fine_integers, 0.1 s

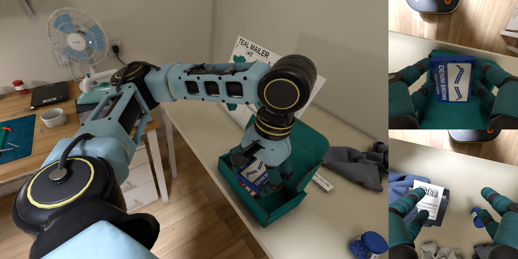R 369 -170 959, 0 0 -100, -1 100 0, 76, tips 19 -46 131, 19 46 131, -19 46 131, -19 -46 131. L 369 168 961, 0 0 -100, 0 100 0, 54, tips 18 34 130, 19 -36 131, -19 -35 131, -19 35 131. Base. Head 50 42. Camera 110 65 1317, 48 57 -67, 77 -64 0
36890,-16991,95914,113,-31388,-21,7647,1908,-4623,13057,1857,4644,13120,-1857,4636,13112,-1857,-4609,13082,36925,16770,96099,-8,-31377,41,5384,1813,3413,13041,1857,-3591,13085,-1857,-3534,13090,-1857,3473,13099,0,0,0,8713,7314

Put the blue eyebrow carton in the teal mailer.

36780,-16822,95993,114,-31403,11,7653,1904,-4718,13055,1857,4686,13116,-1857,4677,13107,-1857,-4640,13080,36817,16948,96119,-4,-31389,71,3894,1813,2458,12892,1857,-1939,12827,-1857,-1855,12810,-1857,1911,12826,1760,3646,692,8710,7314
